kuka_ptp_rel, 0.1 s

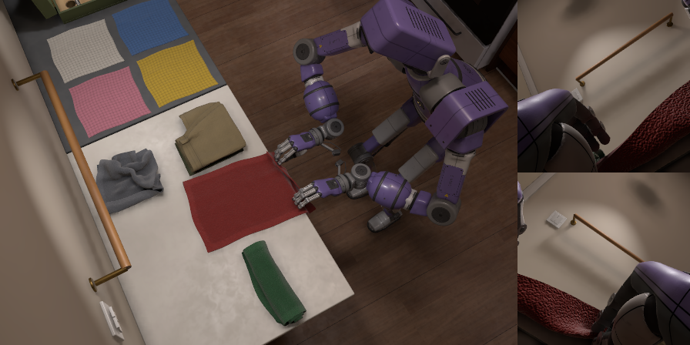R joints 74 38 -100 109 -57 -85 111, 521 -77 811, 85 3 -53, 53 0 85, 0, tips 12 38 125, 20 53 126, 3 52 126, -13 47 122. L joints 42 32 -58 107 -72 -57 99, 532 82 807, 85 -3 -53, -53 0 -85, 45, tips 15 -16 124, 21 -76 125, 4 -77 125, -13 -77 122. Torso joints 375. Base. Camera 961 620 2415, -20 -39 -90, -89 46 0

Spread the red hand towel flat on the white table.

L: PTP_REL {A1 -0.09, A2 -0.02, A3 -0.05, A4 0.14, A5 -0.05, A6 -0.10, A7 -0.10}
L: GRIP(42.5)
L: SET_thumb({thumb_x -0.2, thumb_y -2.7, thumb_z 0.0})
L: SET_middle({middle_x 0.2, middle_y 2.4, middle_z 0.1})
L: SET_ring({ring_x 0.1, ring_y 1.7, ring_z -0.3})
